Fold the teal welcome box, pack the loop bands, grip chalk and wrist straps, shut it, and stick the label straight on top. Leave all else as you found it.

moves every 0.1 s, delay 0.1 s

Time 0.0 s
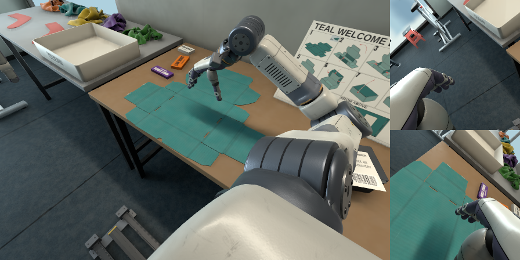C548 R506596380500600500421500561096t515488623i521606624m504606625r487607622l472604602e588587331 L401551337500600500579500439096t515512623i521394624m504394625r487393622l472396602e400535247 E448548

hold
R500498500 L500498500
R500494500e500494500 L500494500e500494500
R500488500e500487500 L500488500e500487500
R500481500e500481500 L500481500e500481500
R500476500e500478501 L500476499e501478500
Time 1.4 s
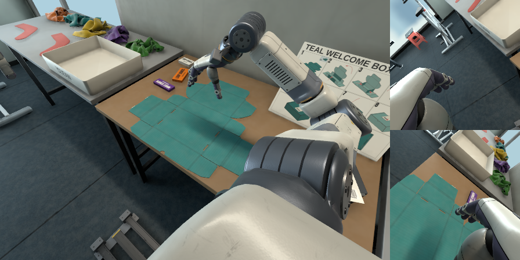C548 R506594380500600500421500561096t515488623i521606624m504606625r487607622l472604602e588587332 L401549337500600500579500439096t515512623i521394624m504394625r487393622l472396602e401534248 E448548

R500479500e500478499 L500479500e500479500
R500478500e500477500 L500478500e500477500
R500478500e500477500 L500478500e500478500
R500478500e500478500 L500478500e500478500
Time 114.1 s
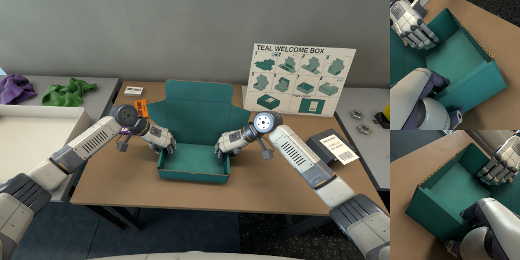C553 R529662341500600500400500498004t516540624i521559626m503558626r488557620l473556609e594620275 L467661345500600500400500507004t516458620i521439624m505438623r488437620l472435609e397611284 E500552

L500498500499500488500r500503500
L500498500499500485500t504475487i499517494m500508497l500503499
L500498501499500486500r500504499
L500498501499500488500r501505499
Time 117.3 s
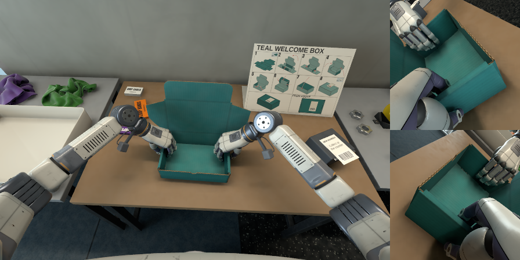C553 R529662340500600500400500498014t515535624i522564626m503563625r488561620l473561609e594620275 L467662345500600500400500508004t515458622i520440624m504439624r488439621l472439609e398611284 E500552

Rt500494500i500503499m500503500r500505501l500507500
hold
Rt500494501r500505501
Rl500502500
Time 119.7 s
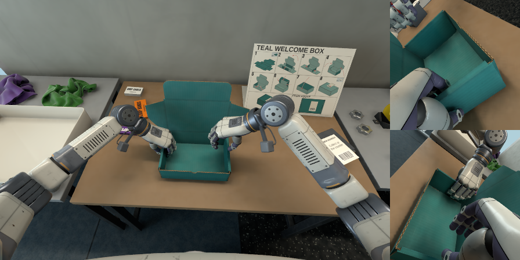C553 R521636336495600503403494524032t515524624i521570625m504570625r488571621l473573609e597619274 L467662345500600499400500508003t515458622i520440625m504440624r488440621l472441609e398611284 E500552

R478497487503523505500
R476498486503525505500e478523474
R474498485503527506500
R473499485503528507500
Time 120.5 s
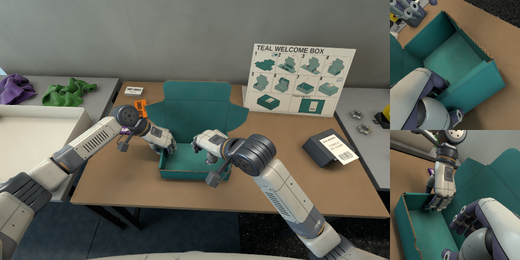C553 R504634327486598516436479574032t515524624i521570625m504570625r488571621l473573609e581634256 L468662345500600500400500508003t515458622i520440625m504440624r488440621l472441609e398611284 E500552

R501501501500500500500
Ri500501501
Rt517508500i501512501m500506502r500501500 Lm500511494r500504498l501501500
Rt542527491i503536497m499529504r499512502l498505500
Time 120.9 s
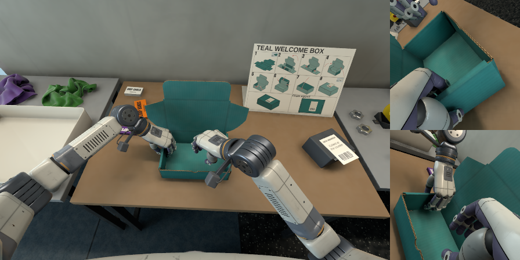C553 R504634327486598516437479574033t516524624i521571626m504571625r488571621l473573609e581634256 L467662345500600500400500508003t515458622i520440625m504440624r488440620l472441609e398611284 E500552

Rt550547475i505558482m499553497r497536500l494518497
Rt532559460i504553476m500563483r496561484l490536488
Rt500556457i503534477m501546479r496554478l491537482
Rt487535474i501515487m501524484r498530482l494529481
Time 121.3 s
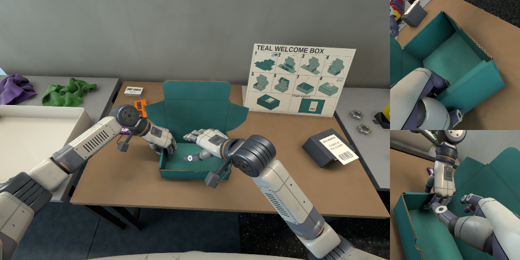C553 R504634327486598516437479574040t572578593i526633607m504634619r484622616l464601602e581634256 L467662345500600499400500508003t515459622i520440625m504440624r488441620l472441609e398611284 E500552

Rt494512490i500505495
Rt496499503i496489510m500492506r500499501l499505495 Lt501475488m501511494r500503499
Rt495485511i491458527m499451518r501476514l501491507
Rt485471513i492426527m500410498r504426510l506453517
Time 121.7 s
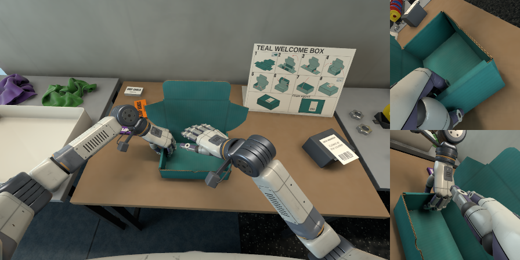C553 R504634327486598516437479574023t560599578i524635606m504640614r483637605l461621588e581634256 L467662345500600499400500508003t515459622i520440625m504440624r488441620l472441609e398611284 E500552

Rt475459505i496424513m502415463r507408473l514424495
Rt470460494i499452501m503451450r506434448l514434467
Rt477471492m502486468r503476459l518470458
Rt488486496i500495499
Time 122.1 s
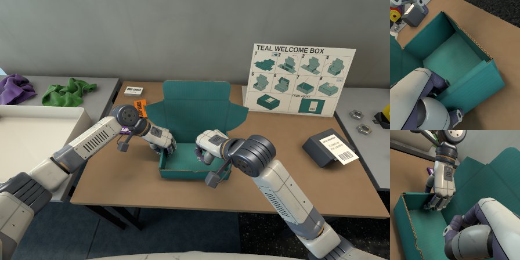C553 R504634327486598516437479574000t535560586i517556627m506546586r489543585l472544585e581634256 L467662345500600499400500508003t515459622i520440625m504440624r487441620l472441609e398611284 E500552

Rt495496498i500496499m500499497r500500494l501500492 Ll499500500
R494500501500502500500t498498499l500500497
R471502502501511500500t498498499i500497499m500500499
R447504502502520501500i500497499e447511508 Ll501501500
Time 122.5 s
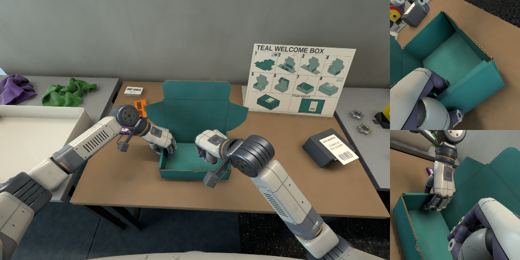C553 R503634328487598517438479576000t522545581i517550625m506543575r490540566l478539560e580634256 L467662345500600499400500508003t515459622i520440625m504441624r487441620l471441609e398611284 E500552

R437505502502523501500e448505519
R442505503503522501500i500499500e456498525
R452506503502519501500e456498515
R460507501502515501500e458499504
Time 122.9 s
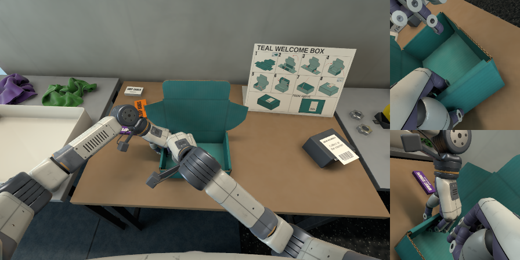C553 R480637329491597523464476590000t521544581i517548625m506544575r490540566l478538559e560636262 L467662345500600499400500508003t515459622i520440625m504441624r487441620l472442609e398611284 E500552

R471508500501511501500e472498505
R481509500501507500500e487496509
R492510501e498497507
R497511501e502500501
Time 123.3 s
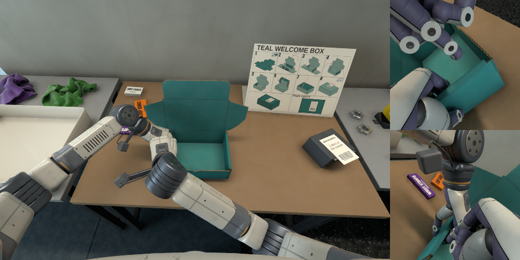C553 R470639329494597525477474594000t521544581i517547624m506544575r490540566l478538559e548635265 L467662345500600500400500508003t515459622i520440625m504441624r487441620l472442609e398611284 E500552

R500512500 Li500516493m501512493l499500500
R500513500
R500513500
R500512500 Ll501500500
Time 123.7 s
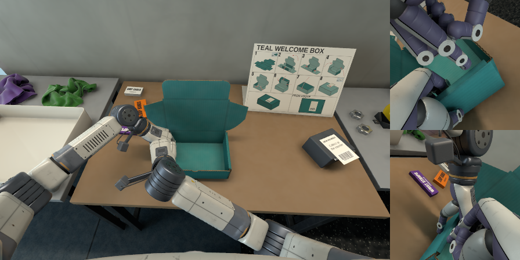C553 R469644329494597525477474594000t521544581i517547624m506544575r490540566l478538559e549636265 L467662345500600500400500508003t515459623i521440625m504441623r487441620l471441609e398611284 E500552

R500510500
R500510500
R500513500
R500516500i500502501
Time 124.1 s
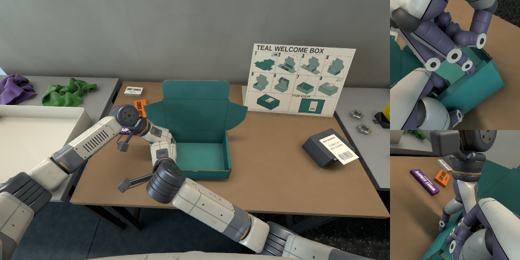C552 R469647329493596526477473593000t521544581i517546624m506544575r490540566l478538559e550636264 L467662345500600500400500507003t515459623i521440625m504441623r487441620l472441609e398611284 E500552

R500519500
R501522500i500503501
R501525500i499503501
R501527500i499504501
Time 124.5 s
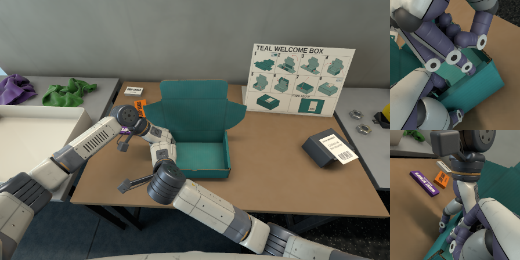C552 R468647330492596528477471593000t521544581i518546624m506544575r490540566l478538559e550636264 L467662346499600500400499507003t515459623i521440625m504441623r487441620l472441609e397611285 E500552

R502527500
R502527501
Ri500503501
hold
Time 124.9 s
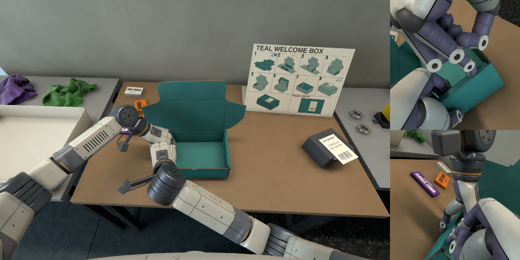C552 R468647330491595528477470593000t521544581i517546624m506544575r490540566l478538559e550636263 L467662346499600500400499507004t515459623i520440625m504441623r487441620l472441609e398611285 E500552

hold
R503519501
R503508501i499503501
R502498501i499504501e498498505 Lt500482493i500511496m500510495
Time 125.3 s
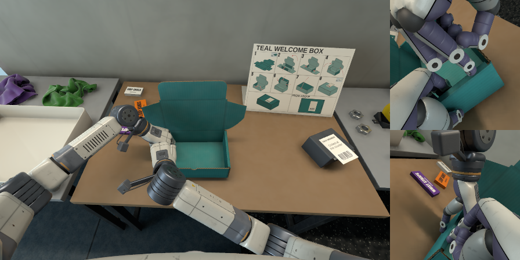C552 R468647330492596528477471593000t521544581i518547624m506544575r490540566l478538559e550636263 L467662346499600500400499507003t515459623i520440625m504441623r487441620l472441609e397611285 E500552

R501489501e497497508 Lt500488495i500508497m500508495r500502499
R501483501i499505502 Lt500494498i500504499m500504498r500501500
R503483500i499503501 Lt500500499i499500500m501500500r500499500
R508486500500498500500i500501500 Lt500502500i500498500m500498500r500497500l500497500
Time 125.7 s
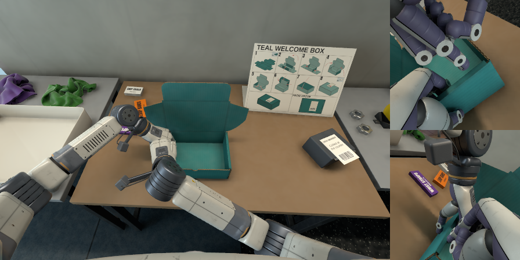C553 R469643329494597525477474594000t521544581i517550625m506544575r490540566l478538559e549636265 L467662345500600500400500508005t515460623i521439625m504440623r487441620l472441609e398611284 E500552

R514488501500497500500i500498499 Lm500499500r500498500
R523489503500495500500 L500498500t500501500i500499500m500498500r500498500l500497500
R530490503499493500500i500498500 L500494500t500501500i500499500
R537491503499491500500i500497499 L500483500t500518501i500488500m500487501r500489501l499486500
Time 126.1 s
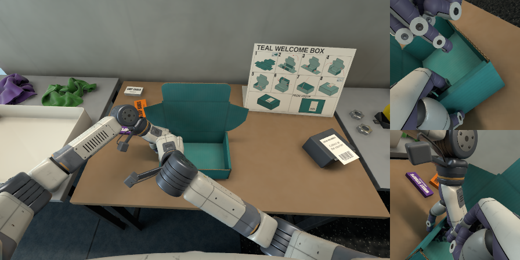C553 R476638329493597525472474592000t521544581i517548624m506544575r490540566l478538559e554635266 L467661345500600500400500508010t515462623i520437625m504438624r487438620l472438609e398611284 E500552

R543492503499490499500i500498500e550493504 L500470500t500514501i500491500m500491501r500492501l500493500
R551493503499488499500i500501500e561487503 L501456500t500516501i500488500m500489501r500489501l500488500
R557493504499486499500 L500447500t500509500i500495500r500492500l501491500
R563494505499484500500 L500457500r500494500
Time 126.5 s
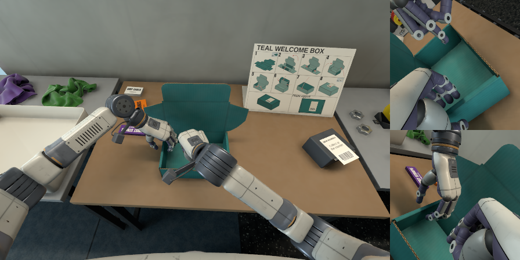C553 R494635331490597522458476587000t521544580i518546624m506544575r490540566l478538559e573633267 L468648345500600500400500508038t515479624i521425625m504426625r487427622l472426609e396608285 E500552

R568494505499483500500i500502501 L500478500t500503500
R574496505498482499500i500502501
R578497505498481499500
R579498505498481499500 L500501500
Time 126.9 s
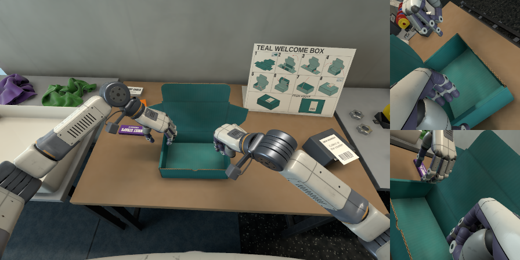C553 R517633332487597519441477577000t521544581i518547624m506544575r490540566l478538559e605619263 L467639345500600500400500508044t515483624i521424625m504424625r487423621l473420609e394604288 E500552

R576498505498482500500
R567499505498484500500e539443479
R543499504e519469486
R515500501
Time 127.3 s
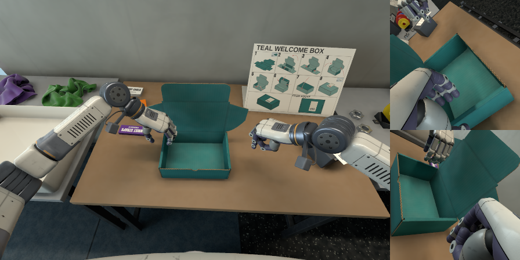C553 R550632335484598513422479559000t521544581i518548625m506544575r490540566l478538559e630591254 L467639345500600500400500508045t515483624i521424625m504424625r487423621l473420609e394604288 E500552

R500501499500499500500
hold
hold
hold
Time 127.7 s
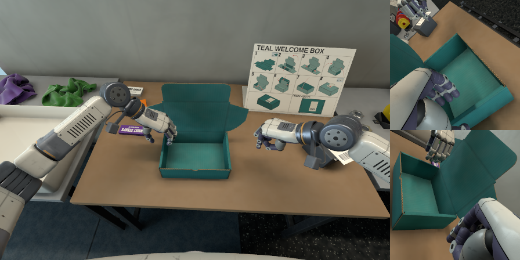C553 R552632335483598513421479558000t521544581i518548625m506544575r490540566l478538559e631589253 L467640345500600500400500508045t515483624i521424625m504424625r487423621l473420609e394604288 E500552

R500500500
Ri499501500
Rt500500509i499510503m500500505r500500501
Rt498490531i498524504m499503522r500498515l501498507
Rt495465542i501547502m498526543r499510540l500503529
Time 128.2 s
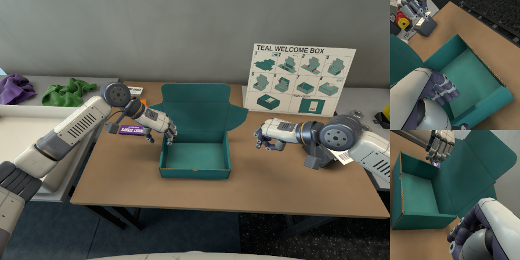C553 R551632334483598513421479558000t521544586i517552626m506543578r490540567l478538560e631589253 L467640345500600500400500508045t515483624i521424625m504424625r487423621l473420609e394604288 E500552

Rt495447531i503548498m498551544r497549553l497529547
Rt497459513i504533496m499557525r498566537l491557537
Rt499476499i504517496m500532507r499553512l495561511
Rt499491498i502507498m500517499r500522499l500536494
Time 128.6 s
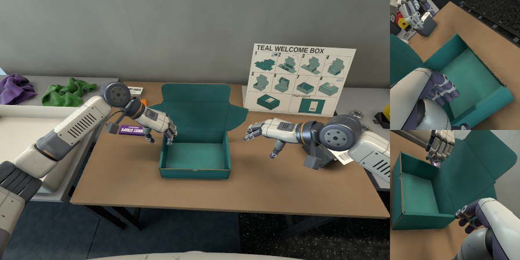C553 R551632334483598513421479558089t516494625i520600626m504597626r487593624l471580611e631589253 L467640345500600500400500508045t515483624i521424625m504424625r487423621l473420609e394604288 E500552

Rr500508498l501514494
Rl500506497
L500499496
L501497484
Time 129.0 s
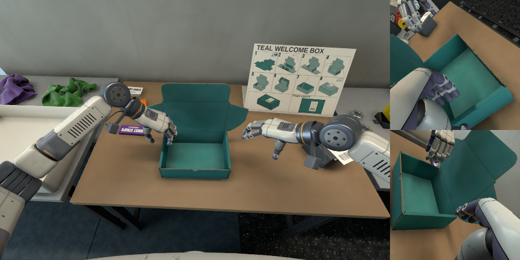C553 R551632334483598513421479558096t515488623i521605624m504606625r487606621l472603603e631589253 L467640345500600500400500508045t515483624i521424625m504424625r487423621l473420609e394604288 E500552

L501494471
L501492463
L500492461
L500493462
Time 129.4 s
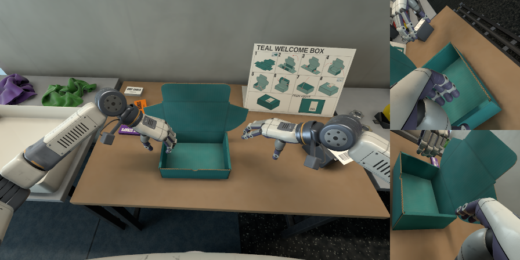C553 R551632334483598513421479558096t515488623i521606624m504606625r487607621l472604602e631589253 L468638335500600500400500508045t515483624i521424625m504424625r487423621l473420609e389604283 E500552

L501493466
L501496479
hold
L500500499
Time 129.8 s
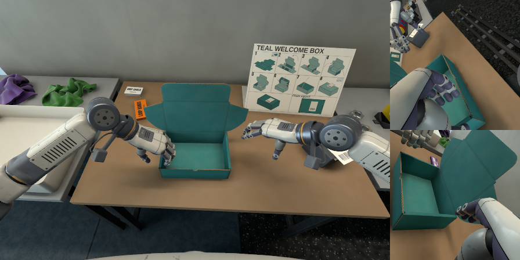C553 R551632335483598513421479558096t515488623i521606624m504606625r487607621l472604602e631589253 L468635322500600500400500507045t515483624i521424625m504424625r487423621l473420609e384604276 E500552

hold
L500500500
B500501497
B500502488
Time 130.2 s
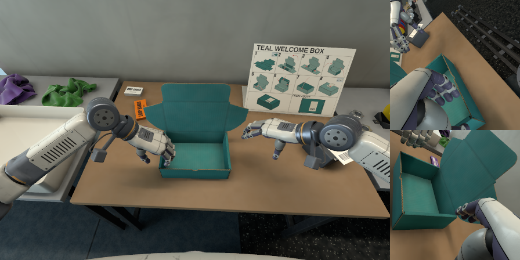C553 R551632334483598513421479558096t515488623i521606624m504606625r487607621l472604602e631589253 L468635322500600500400500507045t515483624i521424625m504424625r487423621l473420609e384604276 E500552

B500505474
B500508461
B500511450
B500512441
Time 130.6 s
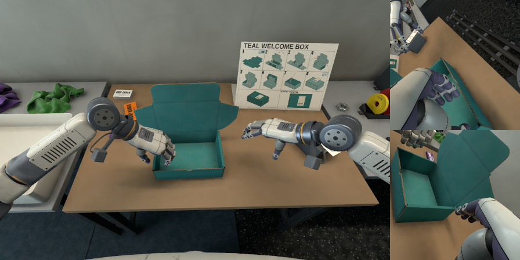C553 R551632334483598513421479558096t515488623i521606624m504607625r487607621l472604602e631589255 L468635322500600500400500508045t515483624i521424625m504424625r487423621l473420609e383604274 E500552

B500514432
B499515426
B497516422
B496516421
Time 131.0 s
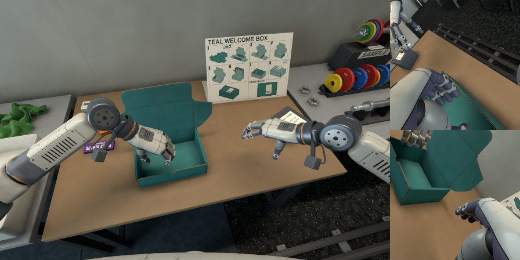C553 R551632334483598513421479558096t515488623i521606624m504607625r487607621l472604602e631589256 L468635322500600499400500508045t515483624i521424625m504424625r487423621l473420609e383604273 E500552

B496516421
B495515425
B494514429
B494512437
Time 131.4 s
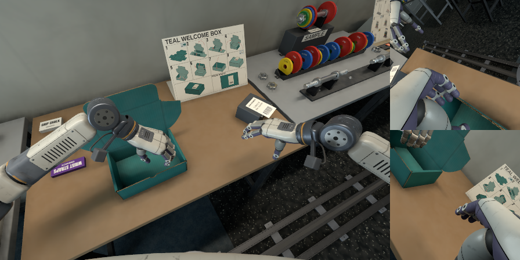C553 R551632334483598513421479558096t515488623i521606624m504607625r487607621l472604602e631589252 L468635322500600500400500508045t515483624i521424625m504424625r487423621l473420609e384604276 E500552

B495510445
B496507456
B497505468
B498503481
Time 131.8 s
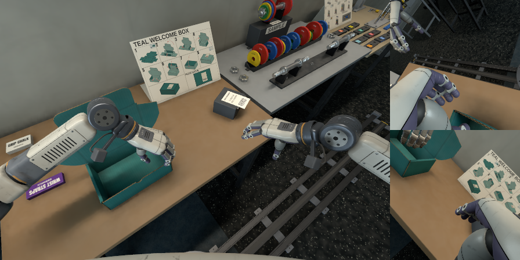C553 R551632335483598513421479558096t515488623i521606624m504607625r487607621l472604602e631589253 L468635322500600500400500508045t515483624i521424625m504424625r487423621l473420609e384604276 E500552

hold
hold
hold
hold
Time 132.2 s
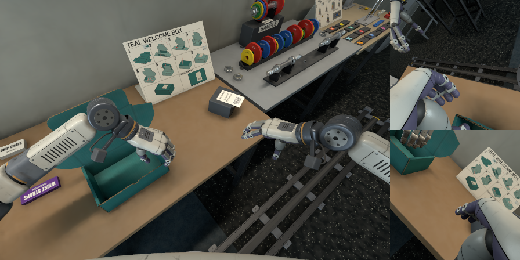C553 R551632335483598513421479558096t515488623i521606624m504607625r487607621l472604602e631589253 L468635322500600500400500508045t515483624i521424625m504424625r487423621l473420609e384604276 E500552

hold
hold
E512499
E538498
E572497
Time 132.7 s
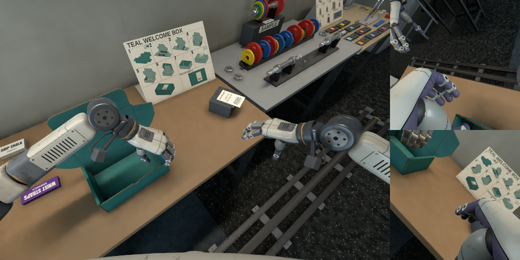C553 R552632334483598513422479559096t515488623i521606624m504607625r487607621l472604602e631589252 L469635322500600500400500508045t515483624i521424625m504424625r487423621l473420609e384604277 E500552

E601495
E617494
E615494
E595495
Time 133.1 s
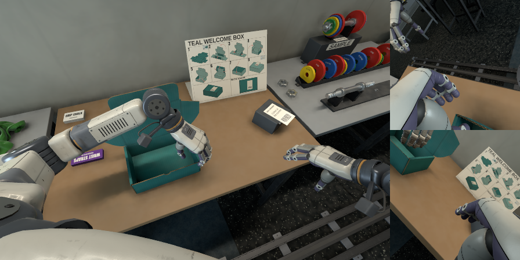C552 R584632309489598518447479582096t515488623i521606624m504607625r487607621l472604602e630589204 L502635327500600500409500542045t515483624i521424625m504424625r487423621l473420609e407604313 E521551

E560497
hold
hold
hold
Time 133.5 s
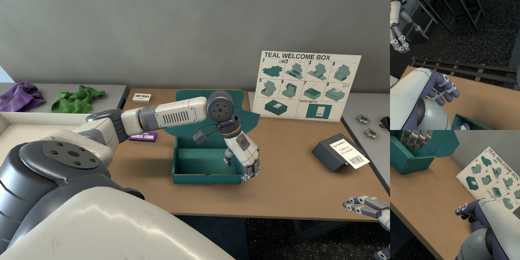C551 R604632277495598520476479595096t515488623i521606624m504607625r487607621l472604602e614589163 L532636321500600500428500569045t515483624i521424625m504424625r487423621l473420609e437604338 E539550

hold
hold
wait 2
Le503512492
Le507523484
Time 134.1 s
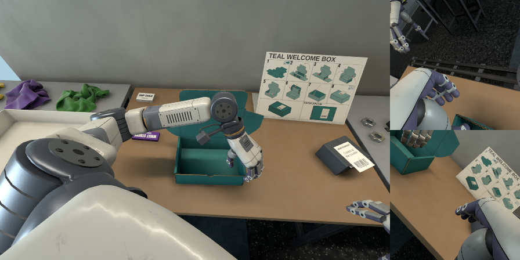C551 R605632276495598520477479595096t515488623i521606624m504607625r487607621l472604602e613589162 L533636320500600500428500570045t515483624i521424625m504424625r487423621l473420609e439604339 E540550

Le511530478
Le513530476
Le516529474
Le517527473
